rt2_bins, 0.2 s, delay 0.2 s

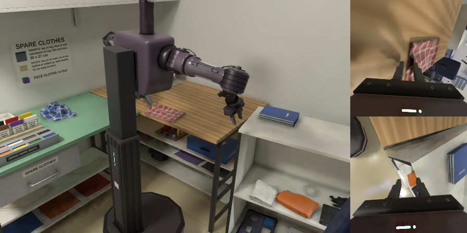R 411 -319 971, 42 0 -91, 91 1 42, 40. L 339 415 834, 17 -70 -69, 16 -67 72, 25. Base. Camera -737 -1204 1661, 57 70 -43, 78 -62 2

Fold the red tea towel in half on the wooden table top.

0 128 128 128 128 128 128 163 113 127 128 130 128 128 198 128 128 128
